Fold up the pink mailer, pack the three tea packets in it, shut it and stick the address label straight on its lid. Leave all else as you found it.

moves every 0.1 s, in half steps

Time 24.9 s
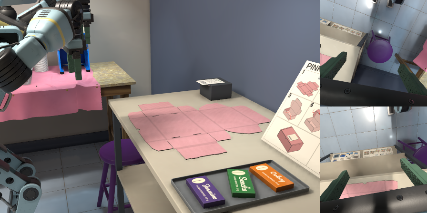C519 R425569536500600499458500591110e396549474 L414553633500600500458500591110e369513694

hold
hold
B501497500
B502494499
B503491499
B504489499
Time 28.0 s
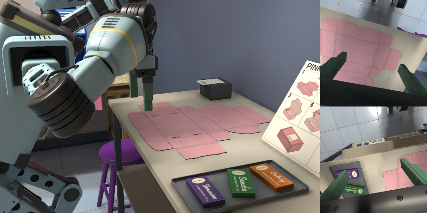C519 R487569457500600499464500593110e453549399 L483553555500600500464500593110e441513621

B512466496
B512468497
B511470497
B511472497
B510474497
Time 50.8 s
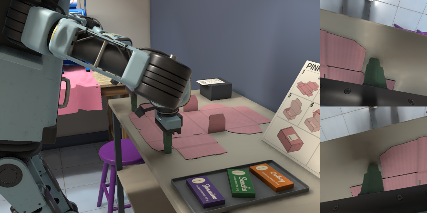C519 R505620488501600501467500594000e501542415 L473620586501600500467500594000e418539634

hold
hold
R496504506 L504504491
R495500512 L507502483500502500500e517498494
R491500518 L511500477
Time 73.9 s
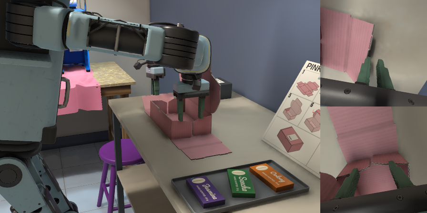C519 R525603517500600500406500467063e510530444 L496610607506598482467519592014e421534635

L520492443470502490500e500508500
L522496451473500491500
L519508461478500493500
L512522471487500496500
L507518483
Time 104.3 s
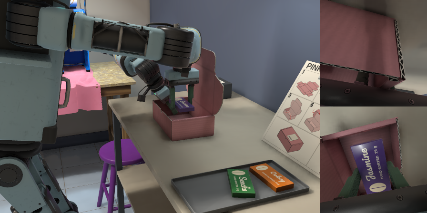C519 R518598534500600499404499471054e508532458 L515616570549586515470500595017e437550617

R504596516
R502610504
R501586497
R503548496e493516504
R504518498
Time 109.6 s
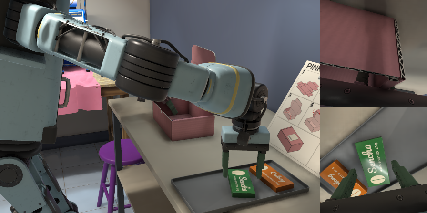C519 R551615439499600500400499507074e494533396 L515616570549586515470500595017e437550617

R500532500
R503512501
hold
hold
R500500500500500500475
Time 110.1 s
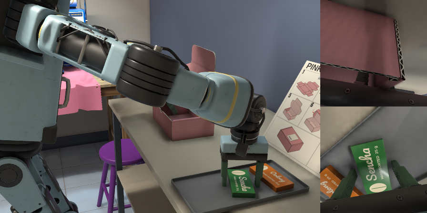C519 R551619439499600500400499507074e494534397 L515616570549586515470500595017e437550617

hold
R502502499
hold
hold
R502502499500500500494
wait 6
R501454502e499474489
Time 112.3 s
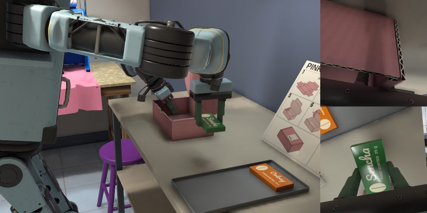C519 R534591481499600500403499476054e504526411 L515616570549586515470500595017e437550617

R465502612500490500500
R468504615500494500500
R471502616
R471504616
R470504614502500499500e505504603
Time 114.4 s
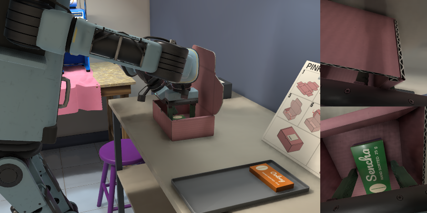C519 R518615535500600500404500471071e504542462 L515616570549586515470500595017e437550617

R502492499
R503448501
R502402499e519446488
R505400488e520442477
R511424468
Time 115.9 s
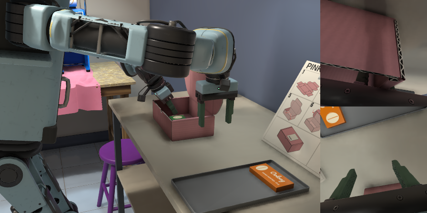C519 R542592476499600500405499469079e504526412 L515616570549586515470500595017e437550617

R593512413498496501500e493500481
R593514415499496498500e496502493
R590528416499496498500e500510504
R585542421499496498500e505518518
R579554426497496499500e509524531
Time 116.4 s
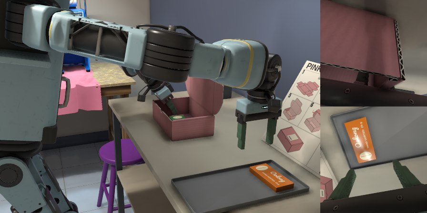C519 R566599454499600500406499466079e503528411 L515616570549586515470500595017e437550617

R572558434499496498500
R548544458
R520518483
hold
hold
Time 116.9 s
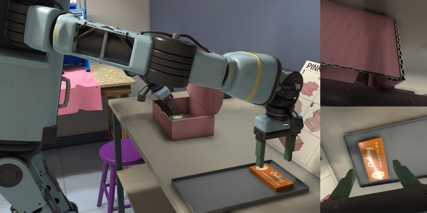C519 R574606446500600500407500464079e505532417 L515616570549586515470500595017e437550617

R501502502498500501500
hold
R502514504500500500496
R499550503
R496574502
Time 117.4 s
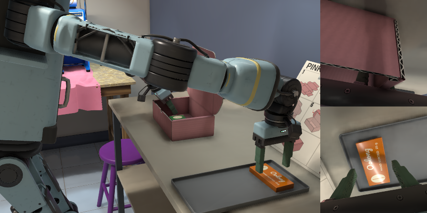C519 R573613446499600500407499464075e505535419 L515616570549586515470500595017e437550617

R498558501
R501526502
R502510499
hold
hold
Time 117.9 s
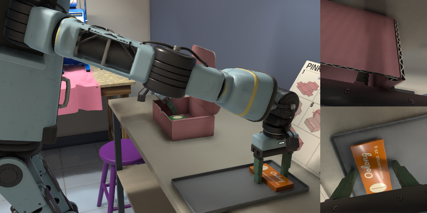C519 R573619446499600500407499464075e505539422 L515616570549586515470500595017e437550617

R501500502500500500474
hold
hold
hold
hold
hold
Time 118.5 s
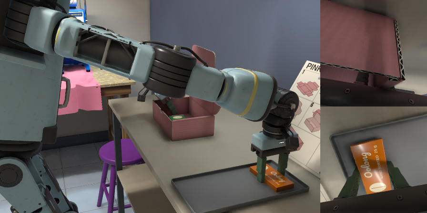C519 R573619446499600500407499464054e505539422 L515616570549586515470500595017e437550617

R499452503
R494404510e502446454
R475394526e497440450
R450416548501502502500e494456456
R433438567501504502500e492470466
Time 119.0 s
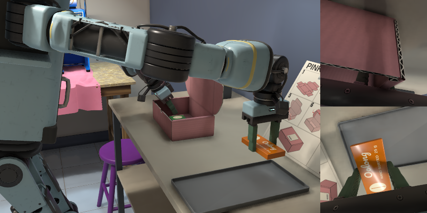C519 R565597454500600500406500465054e504528412 L515616570549586515470500595017e437550617

R421456578501504502500e496480479
R415474584499504503500e498490492
R414488586501506502500e503498505
R413496589e506502517
R413498589501504502500e511502526
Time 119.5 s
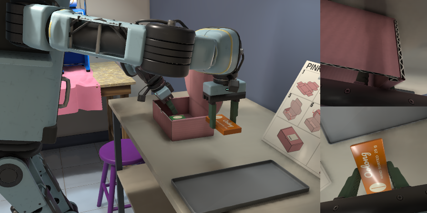C519 R542591477500600500405500469054e504525410 L515616570549586515470500595017e437550617

R422500593
R433500603501502502500
R449500611501502502500
R462504616e520508597
R468504619e515504605
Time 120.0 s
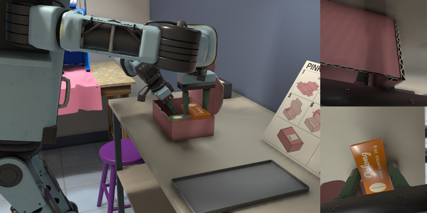C519 R526592506499600499404499471054e509528429 L515616570549586515470500595017e437550617

R469504621e508506608
R470508618e501510609
R471512611e492510605
R478522585
R488536556
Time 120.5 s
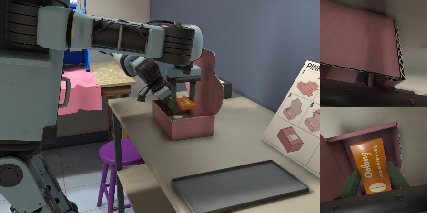C519 R519595534499600499404499471054e508530457 L515616570549586515470500595017e437550617

R495570525
R498588510
R501572502
R503540501
R502516499
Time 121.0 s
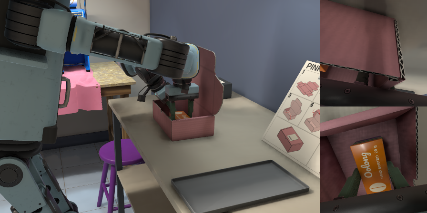C519 R518611536499600500404499471054e505539462 L515616570549586515470500595017e437550617

R502506499
hold
hold
R502502499500500500518 L502502508503500496513
R502494499 L497484513503502496515
R502452499 L476444505
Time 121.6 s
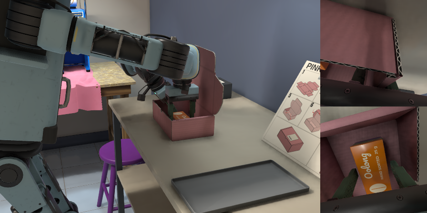C519 R519611536499600499404499471072e505539462 L514615571549586515471500596032e436549618

R501410497503500501500e518450482 L453406492500502496500
R502406481508500503500e520448461 L448396490499512498500
R506424459512502505493 L461406498499528503500
R513442433517502507500 L485426510499542503500
R517456413525502510492 L502448521497552504503
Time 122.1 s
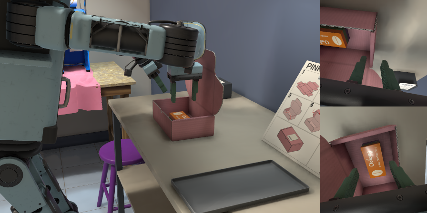C519 R520589527497600508404500472065e510529447 L504591571552585505490500599032e429537629

R519464405528504511500 L511460526496556506500e463448537
R522462406528504511492 L516462528496558504500
R534456416530508514500 L516466528497558504500
R551448432530512516492 L513470529497558504500
R571444459532512515500 L513468529497558504500
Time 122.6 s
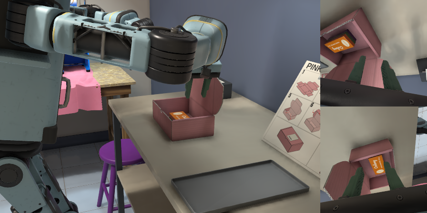C519 R529577504488592536403496478042e504529413 L508580578544587476542503591035e421526636

R588448484533508512500e495498487 L514468529496558504503
R598466507536494504500e507508519 L514470529496558504500
R592484518537482497500e512518541 L515470530496558502500
R555498515524484495500 L523470531495558498500
L534470532492554493500
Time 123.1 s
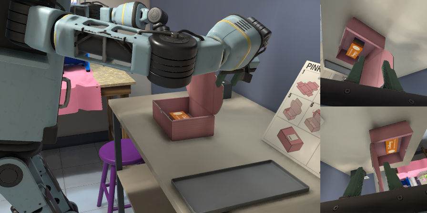C519 R551568504481577561404500471042e505531417 L513571587523586455583507556038e425524634

L548482529486546485500
R498504501 L565490527482536478503
L557498520484524481500
L530500510
hold
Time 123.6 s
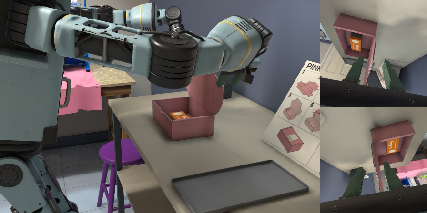C519 R551568504482577561404501471042e505531417 L525568593519576438596500529041e437528625

L498500501502500499500
hold
hold
hold
hold
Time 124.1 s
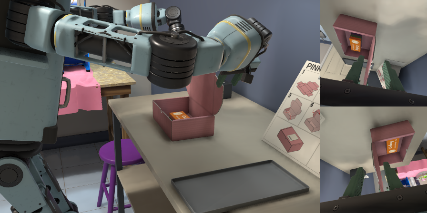C519 R551568504482577561404501471042e505531417 L525568593519577439596499529041e437528626

hold
hold
R500500500
L500500500
R500498500
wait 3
R495514512 L503514487
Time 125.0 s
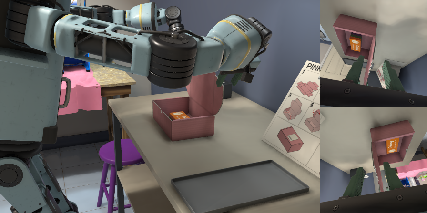C519 R551568505482577561404501471042e505531417 L525568593519577439596499529041e437528626

R492528524 L506528477
R492536529501500502500 L508534471
R495532525 L509532473
R492532524 L508532471e508510489
R492530524 L507530474e508508489
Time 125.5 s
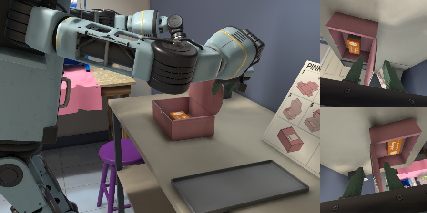C519 R548577512481576562404500471042e506535422 L527577585519577439596499529041e439532623

R495518516 L506516486499500498500
hold
R500500500 L500500500
R502500499500502500460 L499500498500500500460
R502500499500500500460
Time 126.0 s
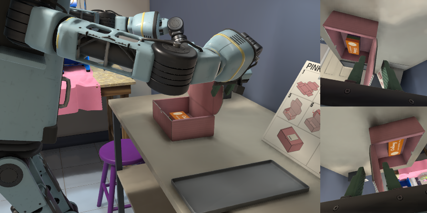C519 R548579513481576562404500471031e506537423 L528578584520576439596499529028e440532622

R500500500500500500462 L500502500
hold
hold
hold
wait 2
R495500498501518497500 L493500499501482497500
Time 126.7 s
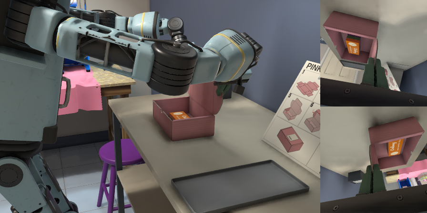C519 R548579513481576562404500471002e506537423 L528578584520576439596499529002e440533622

R485500496501538497500 L487502496501462497500
R478500496503546496500 L480502492501454497500
R479502497503544496500e485490447 L480502492500454496500
R480500501504544498500e488486459 L482502491500456496500e455484532
R480500501504544500500 L486502489499456498500
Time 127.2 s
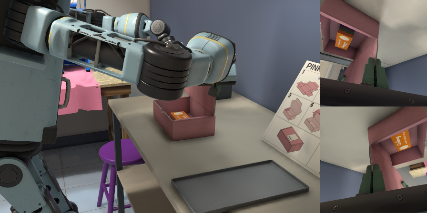C519 R543579513510575565401504510002e501535409 L524578582545575451577495564002e426532633

R481500503504544500500 L486502489499454498500
R480502505504544500500 L487504488501454497500
R481502507504544500500 L487504487500456496500
R482502509504544500500 L490504485498456496500
R484502508506544499500 L492504484498456496500
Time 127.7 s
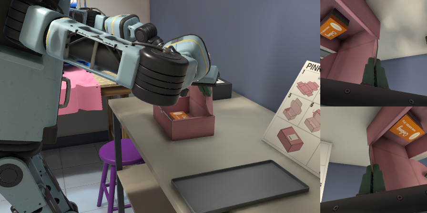C519 R538579514538573557414505551002e500538407 L520579578564572473543495590002e421531635

R485502510506544499500 L494504483498456496500
R486502512506544499500 L495504485498456496500
R487502513506544499500e506532544 L496502484498456496500
R488502515508544498500e507530550 L498502483497456495500
R489504514508544498500 L498504483497456495500e539528467
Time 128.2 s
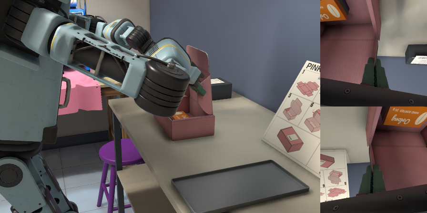C519 R535580516561569539443504582002e501547418 L518579574573569501502497600002e426539630

R489504514508542498500 L501504484497456495500e543526460
R489504514508540498500 L501504484496456493500e541530457
R484510513512536489500 L494510483499462485500
R477518507515530477500 L485518483504470473500
R472524503518520469500 L478522484507480465500
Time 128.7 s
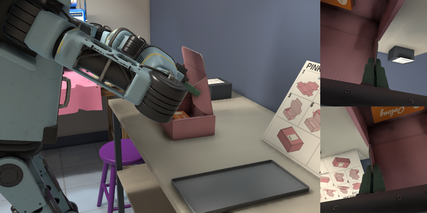C519 R531582519579558520477499597002e499557432 L517581570577558527465502594002e433549620

R472526498518512464500e477542507 L476524488510488461500
R473530496516504461500e475536499 L477530489511494459500e481546485
R475534495513500460500e473536496 L478534491512498458500e478542484
R478534496512498458500e472534498 L480534492514500457500
R479536497511498461500e474534502 L483534493514500461500
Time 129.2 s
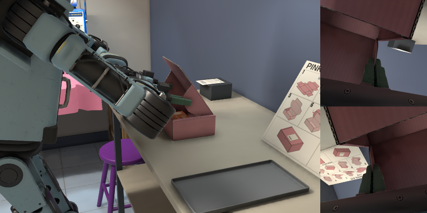C519 R525589518595522520481493598002e492567433 L511589567591522536462508592002e428562616

R484524499508498476500e484522504 L488522495510500475500
R492510502 L496508497504500491532
L502500504
L500502509501500502500
hold
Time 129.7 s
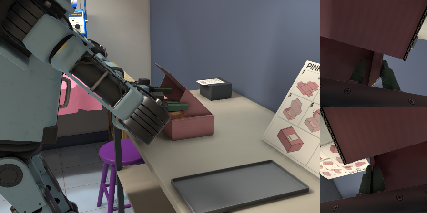C519 R523592518597511522479491597002e490569433 L509592567593510536463509592034e426565615

L494500501
L464496491
L435492486501502502500
L436492499501504506500e473494522
L458490523504506512500
